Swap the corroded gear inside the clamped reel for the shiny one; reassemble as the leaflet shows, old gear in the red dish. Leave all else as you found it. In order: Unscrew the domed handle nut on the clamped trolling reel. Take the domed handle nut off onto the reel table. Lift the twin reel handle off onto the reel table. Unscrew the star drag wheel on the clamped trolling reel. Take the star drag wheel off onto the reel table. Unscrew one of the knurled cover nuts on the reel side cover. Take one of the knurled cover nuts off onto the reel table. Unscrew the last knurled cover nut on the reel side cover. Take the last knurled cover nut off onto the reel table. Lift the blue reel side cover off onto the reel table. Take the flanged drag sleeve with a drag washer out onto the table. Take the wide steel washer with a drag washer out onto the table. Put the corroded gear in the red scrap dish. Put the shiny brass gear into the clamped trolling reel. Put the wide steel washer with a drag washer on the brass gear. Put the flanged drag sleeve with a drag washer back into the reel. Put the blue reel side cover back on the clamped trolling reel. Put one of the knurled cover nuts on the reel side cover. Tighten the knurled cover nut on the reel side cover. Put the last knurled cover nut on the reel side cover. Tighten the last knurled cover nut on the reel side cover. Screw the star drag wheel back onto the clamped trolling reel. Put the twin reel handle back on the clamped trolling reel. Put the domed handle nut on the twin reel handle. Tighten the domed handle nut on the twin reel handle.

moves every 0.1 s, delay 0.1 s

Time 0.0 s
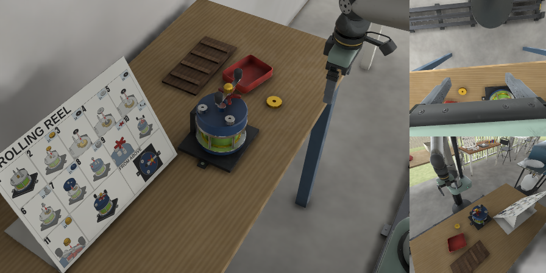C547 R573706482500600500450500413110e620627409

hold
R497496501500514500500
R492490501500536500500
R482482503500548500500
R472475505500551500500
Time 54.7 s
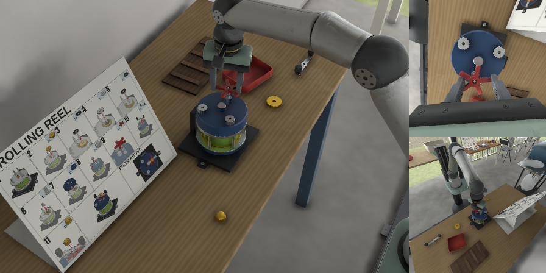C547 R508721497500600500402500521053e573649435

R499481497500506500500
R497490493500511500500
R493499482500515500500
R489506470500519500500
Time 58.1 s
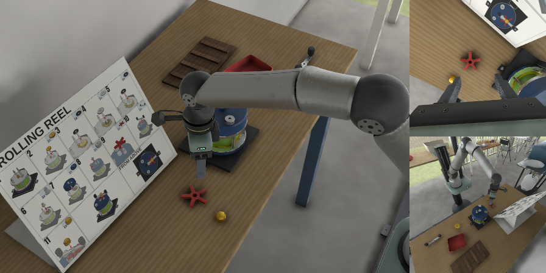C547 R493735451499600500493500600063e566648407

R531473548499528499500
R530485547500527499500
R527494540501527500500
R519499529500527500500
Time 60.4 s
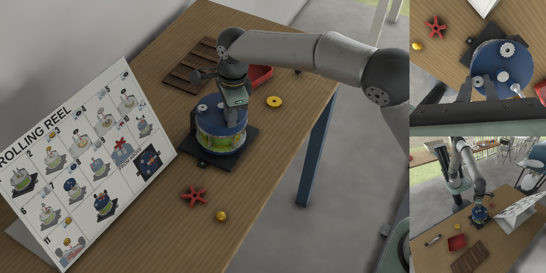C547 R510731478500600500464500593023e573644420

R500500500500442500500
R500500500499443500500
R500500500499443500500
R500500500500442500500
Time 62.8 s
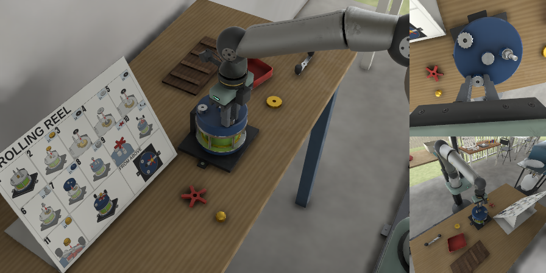C547 R510731478500600500560500580023e591645447

hold
hold
R500500500500500500510
R500500500500500500509
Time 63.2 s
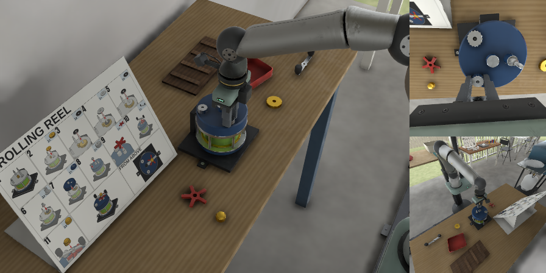C547 R510731478500600500548500588023e591646448

hold
hold
R500500500500505500500
R500500500500525500500
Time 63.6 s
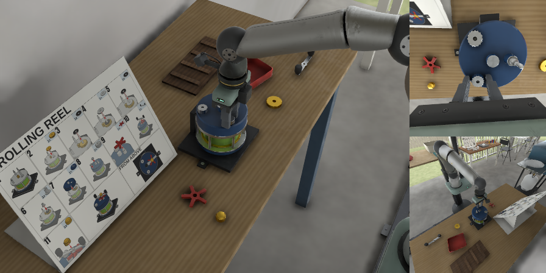C547 R510731478500600500548500588032e591646448

R500500500500547500500
R499500499500556500500
R500500500500557500500
R500500500500558500500
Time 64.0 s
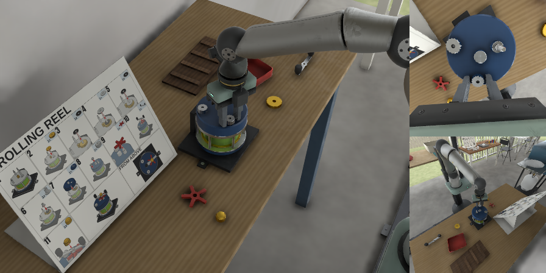C547 R510731478500600500589500545032e589644444

R500500500500558500500
R500500500500557499500
R500500500500558499500
R500500500500558500500
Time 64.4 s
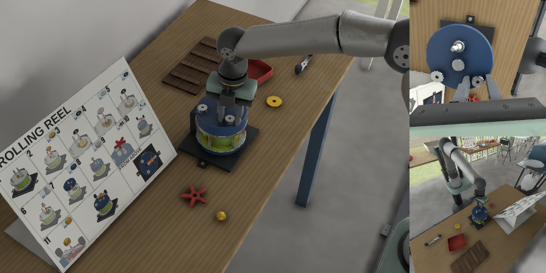C547 R510731478500600500591500459032e586643439

R500499500500558500500
R500500500500558500500
R499500500500557500500
R500500500500557500500
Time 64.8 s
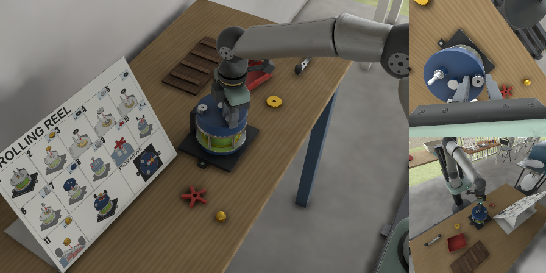C547 R510731478500600500525500403032e584643434

R500500500500558500500
R500500500500558499500
R500500500500558499500
R500501500500558500500
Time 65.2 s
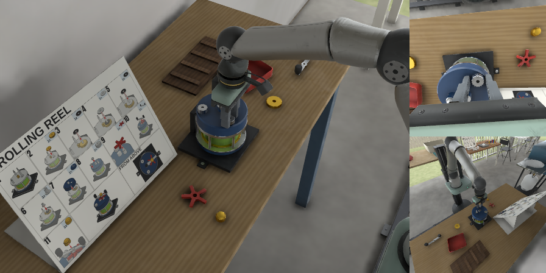C547 R510731478500600500440500420032e581642430

R500500500500557500500
R500500500500557500500
R500500500500558500500
R501500500500558500500
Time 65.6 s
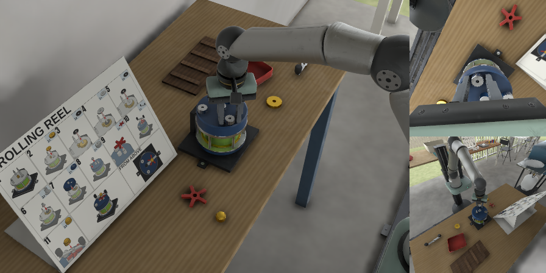C547 R510731478500600500400500496032e578643426

R500500500501557500500
R500500500501557500500
R500500500500558500500
R500500500500558500500
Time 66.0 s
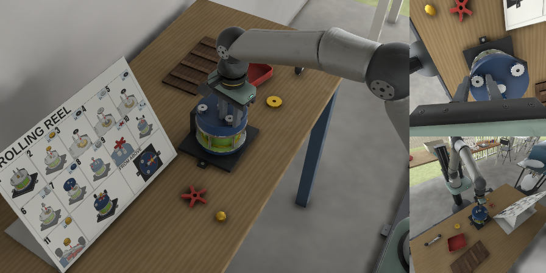C547 R510731478500600500434500575032e575643421

R500500500500558500500
R500500500500558500500
R500500500500555500500
R500500500500544500500
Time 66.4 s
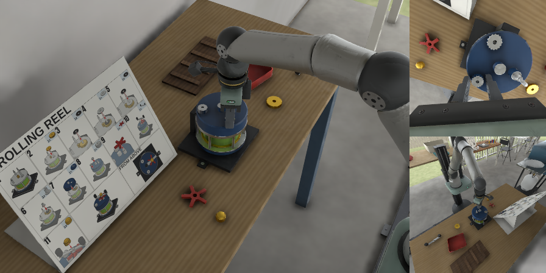C547 R510731478500600500518500598032e571645417

R500500500500530500500
R500500500500516500500
hold
hold
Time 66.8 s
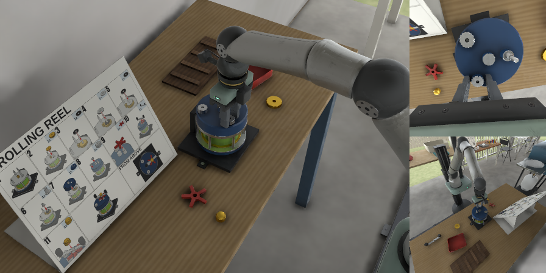C547 R510731478500600500563500578032e569646414

R500500500500499500468
hold
R500500500
hold
